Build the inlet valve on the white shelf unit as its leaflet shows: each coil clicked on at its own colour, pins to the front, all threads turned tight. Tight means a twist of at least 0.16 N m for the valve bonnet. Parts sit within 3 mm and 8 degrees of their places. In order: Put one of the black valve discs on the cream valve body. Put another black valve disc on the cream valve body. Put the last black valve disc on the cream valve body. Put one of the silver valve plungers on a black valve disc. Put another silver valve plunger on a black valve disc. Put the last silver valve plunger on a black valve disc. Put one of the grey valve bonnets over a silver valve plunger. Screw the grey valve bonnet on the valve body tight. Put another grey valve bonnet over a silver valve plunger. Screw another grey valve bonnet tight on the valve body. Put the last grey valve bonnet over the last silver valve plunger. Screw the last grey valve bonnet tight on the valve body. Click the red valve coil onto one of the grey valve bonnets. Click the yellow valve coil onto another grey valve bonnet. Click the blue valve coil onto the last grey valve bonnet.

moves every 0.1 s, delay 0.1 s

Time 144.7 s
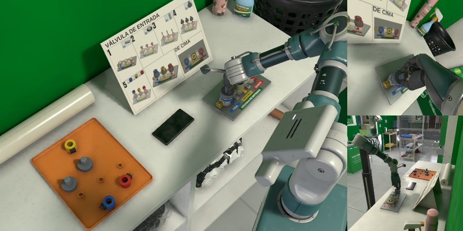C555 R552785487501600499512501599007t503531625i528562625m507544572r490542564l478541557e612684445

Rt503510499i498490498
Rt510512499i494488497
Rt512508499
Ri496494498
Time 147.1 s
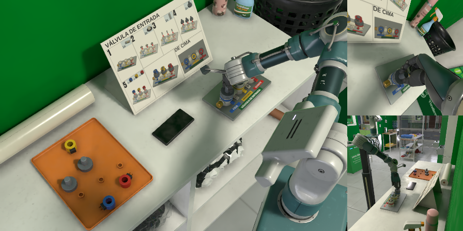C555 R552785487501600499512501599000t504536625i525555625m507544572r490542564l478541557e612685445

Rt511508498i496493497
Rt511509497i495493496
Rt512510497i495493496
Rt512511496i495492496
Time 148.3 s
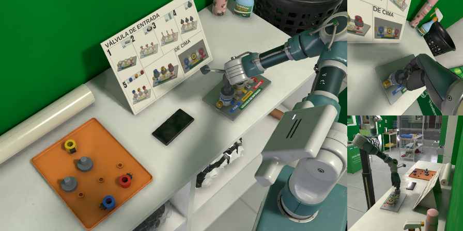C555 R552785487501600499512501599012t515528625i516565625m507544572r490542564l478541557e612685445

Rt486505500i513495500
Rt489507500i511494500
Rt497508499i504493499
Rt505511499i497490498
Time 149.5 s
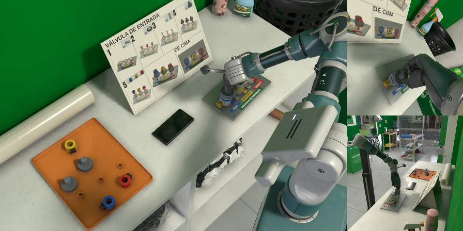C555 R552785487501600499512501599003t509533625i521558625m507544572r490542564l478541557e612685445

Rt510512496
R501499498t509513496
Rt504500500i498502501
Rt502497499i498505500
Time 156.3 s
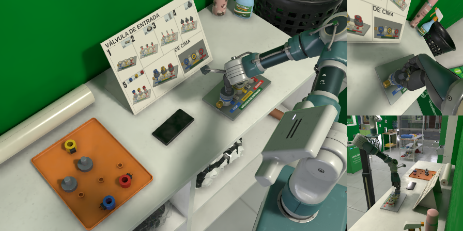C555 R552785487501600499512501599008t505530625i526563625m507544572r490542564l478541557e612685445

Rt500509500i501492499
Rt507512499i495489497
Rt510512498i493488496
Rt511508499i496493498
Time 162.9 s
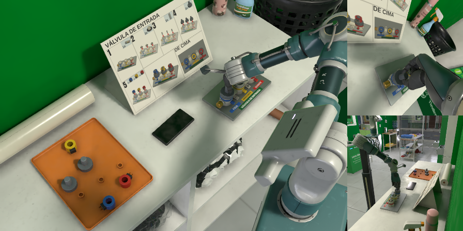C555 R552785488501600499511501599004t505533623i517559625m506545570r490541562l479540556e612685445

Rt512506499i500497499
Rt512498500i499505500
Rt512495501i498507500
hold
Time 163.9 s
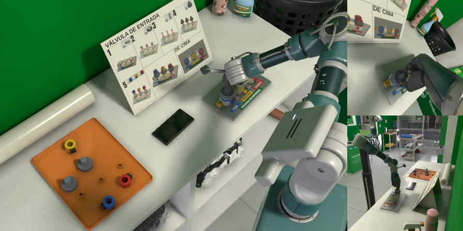C555 R552785487501600499512501599014t516527624i515566625m506545571r490541564l478540557e612685445

Rt499497501i500503501m500500502
R501500498501500501500t499491500i500509500r499500502
R501500498501500502500t500486500i500514500m500499501l500499501
R501500499501500505500t500486500i500514500m500499501r500499501
R502500499501500507500r500499501
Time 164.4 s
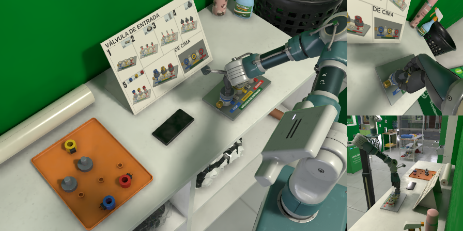C555 R552786487498600500512501599033t515514625i515580625m506544573r490541565l478539559e613684444

R503501498501500509500m500499502l501500501
R503501498501500510500l501500501
R503500498502500511500
R503500498502500512500
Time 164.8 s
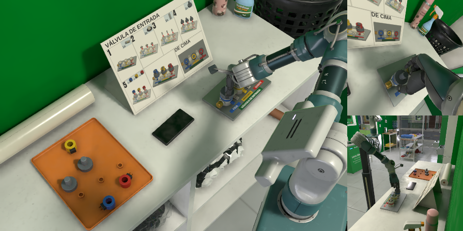C555 R553786487484599501511501599039t515510625i515584625m506543575r490540566l479539560e615681442

R503501498502500512500
R503501498502501512500
R503502498502501511500
R503503498501500510500
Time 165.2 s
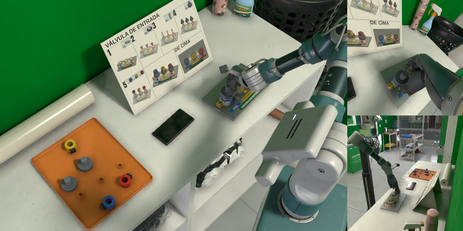C555 R553787487468595504512500599039t515510625i515584625m506543575r490540566l479539560e619681440

R502505498501500508500
R501506499501500505500
R500507499501500503500
R500506499
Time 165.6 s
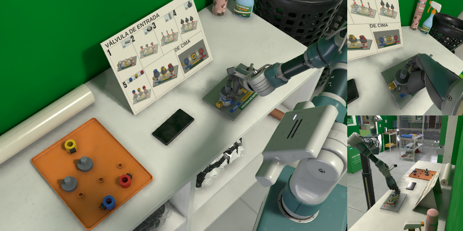C555 R553789487460591505511500599039t515510625i515584625m506543575r490540566l479539560e621684440

R500505498
R500503499
R500502499
hold
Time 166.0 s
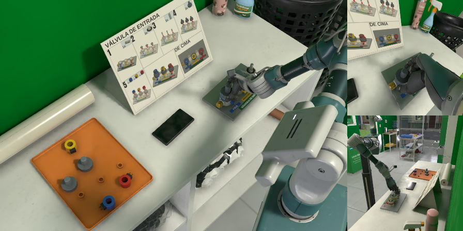C555 R553791487459591505511500599039t515510625i515584625m506543575r490540566l479539560e621685440

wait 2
Rt500504500i500496500
Ri500495500
Rt500504500i500495500
Rt500503500i500495500
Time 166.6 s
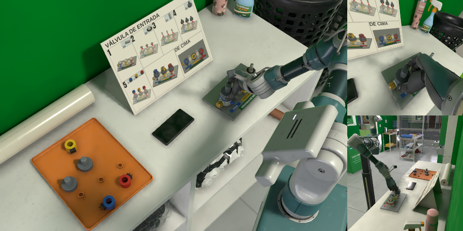C555 R553791487459591505511500599032t515514625i515578625m506543575r490540566l479539560e621685440

Rt500503500i500495500
Rt500503500i500495500
Rt500504500i500500499
Rt500505500i500501500
Rt501507499i501491499m500500499r500500499l500500499
Rt501517496i502479496m500500497r500500497l500500497
Rt502526493i503469492
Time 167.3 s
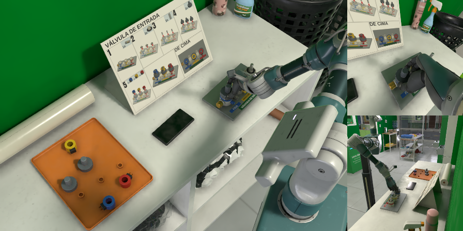C555 R553791487460591505511500599026t515518624i515576625m506543573r490540565l479539558e621685440

Rt502527492m500500497r500500497l501500497
R500499498500501500500t503529492i504470491m500500497r500500497l501501498
R501499498500505500500m500500497l501501498
R501499498500509500500m500500497r500500497l500500498
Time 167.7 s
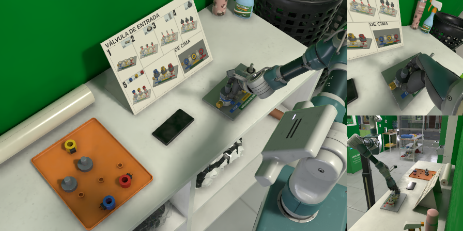C555 R553791487460591506514500599025t513519624i515575625m506543569r490540561l479540555e621686441

R500499497500512500500m500500497l500500498
R500500497500514500500m500500497r500501497l500500498
R501500497500516500500
R501500497500515500500t507528492m500500497r500501498l500501498
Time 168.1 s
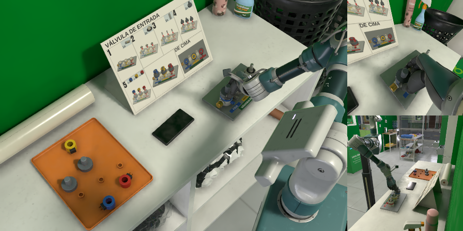C555 R553791487461591513532500595025t512519624i515575625m506543566r490541558l479540553e620688442

R501500497500511499500
R501499497500507499500
R501499497500505500500t507528493m500501499r500501499l500501499
R501499498500505500500
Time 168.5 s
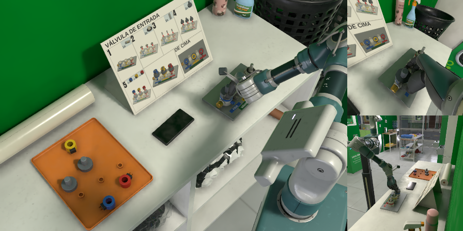C555 R553791487463591517542500591025t513519624i516575625m506544563r490541557l478541551e619691443

R501499498500506500500
R500499497500506500500r499501499
R500500497500505500500
R501500498500505500500
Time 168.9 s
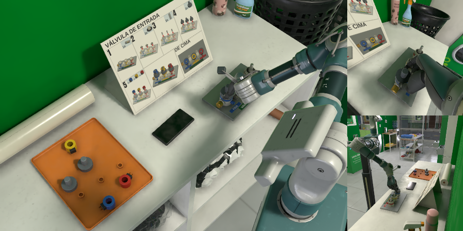C555 R553791487464591519548500588026t512519624i516575625m506544563r490543556l478542551e618692444

R501499498500505500500t509528493m500501500
R501500497500505500500
R501499499500500500500
Rt511528492
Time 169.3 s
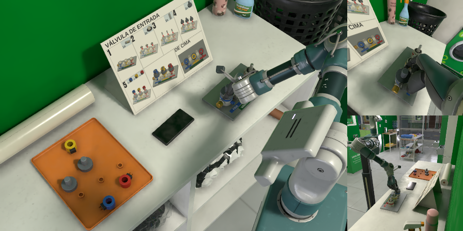C555 R553791487465591520550501586026t511519624i516575626m506545563r489543556l478542551e618693444

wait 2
Rt511529492i502471491
Rt511526494i502473493
Rt505512499i500488498
R501499498t500499500i501500500
Ri500501500
Rt500499500i500502500
Rt501498500i500502500
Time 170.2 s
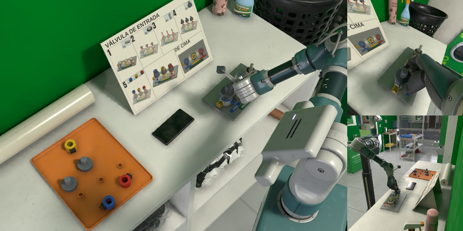C555 R553791487465591520550501587030t511516624i516577626m506545563r489543556l478542551e618692444

Rt501497500i500503500
Rt502491500i499509500m500499505r500499504l501498504
Rt502493500i499507499m500498507l500499503
Rt502496500i499503499m500498508r500498507l501498506
Rm500500506r500500504l500499503
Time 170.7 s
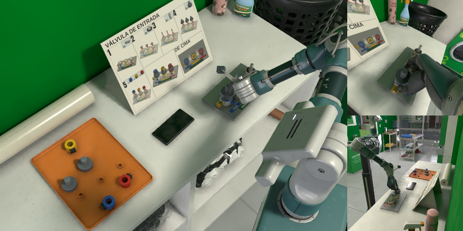C555 R553791487465591520550501586040t513509624i516585625m506544569r490542559l478541554e618693444

Rt501500500r500500503l500500503
Rm500500502r500500502l500500502
Rr500500502
Rm500500501
Rr500500501l501500501
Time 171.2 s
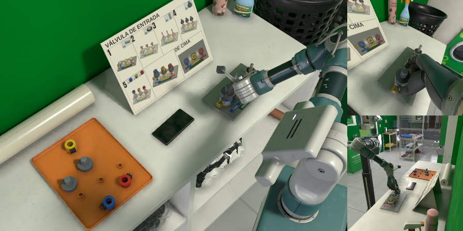C555 R553791487465591520550501587040t515509624i515584625m506543574r490541565l478540558e618693444

Rr500499501e503504499
Re506508498
Re509511497
Re508512497
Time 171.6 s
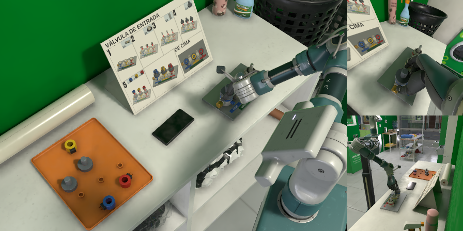C555 R553791487465591520550501586040t515509624i515584625m506544574r490540566l479540559e620695443

Re508511497
Re507511497
Re509511496
Re509510496
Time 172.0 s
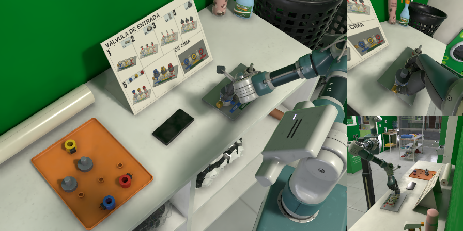C555 R553791487465591520550501587040t515509624i515584625m506544574r490540566l479540559e624700442

R500499499e508512496
Re508513496
Re508512496
Re507512496
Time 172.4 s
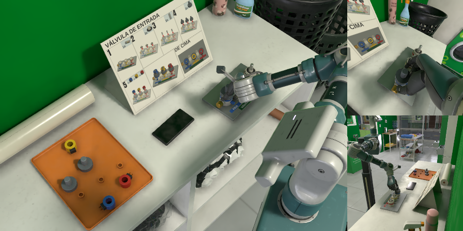C555 R553791487465591520550501586040t515509624i515584625m506544574r490540566l479540559e627705440

hold
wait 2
Re509515493
hold
hold
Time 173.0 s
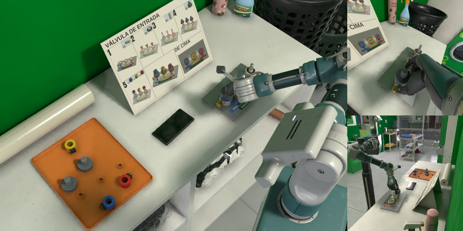C555 R553791487465591520550500586040t515509624i515584625m506544574r490540566l479540559e628707439

hold
R499499499
Re519545482
Re528590463
R498501497500499501500e524597460
Re513595462
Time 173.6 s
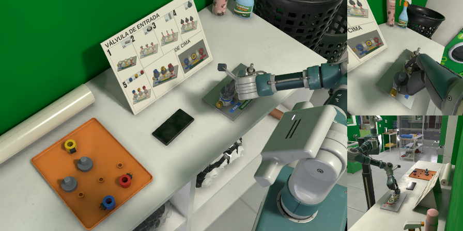C555 R556788489466591523552498585041t515508624i515584625m506544574r490540566l479540559e635718433

R487509491e502590466
Re494576470
R490503496e490557475
Re490542478
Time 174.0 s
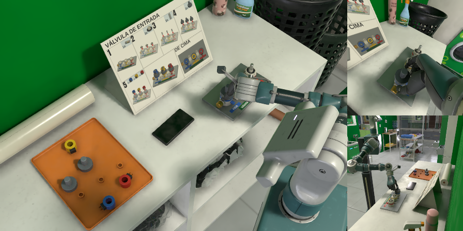C555 R553791487465592520550500587040t515509624i515584625m506544574r490540566l479540559e634747422

R499499499501500501500e488540478
R500499500e485539477
R500498500e482538477
Re484527483
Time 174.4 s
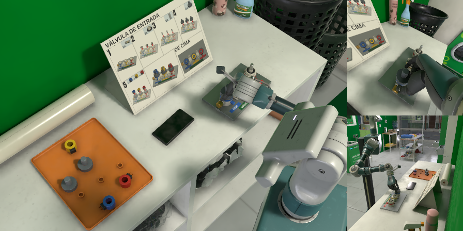C555 R553791487464591520550501587040t515509624i515584625m506544574r490540566l479540559e628763413

hold
hold
hold
R500495499
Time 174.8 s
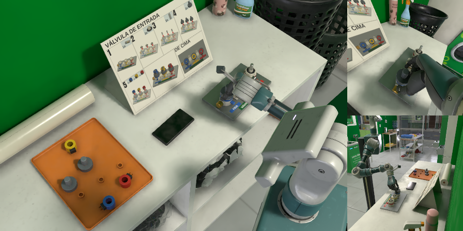C555 R553791487464591520550501587040t515509624i515584625m506544574r490540566l479540559e626766411

R500488498t500503500i500496500e505490509
R499478498t500509500i500491500e511477518
R497471497500498499500t500512500i500488500e514467524
R486470492499493499500t500511500i500495500e509465526
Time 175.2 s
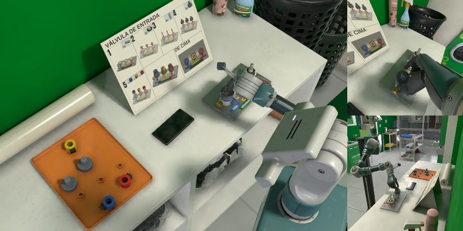C555 R553783487465591520549500587029t515516624i515576625m506544574r490540566l479540559e630758417

R475475485499488498500t500502500i500496500
R465486480499483497500t500501500i500497500
R461497478499481496500t500498500i500500501e493479524
R459502478499481497500t501509499i501492499m500500499r500500499e494463531
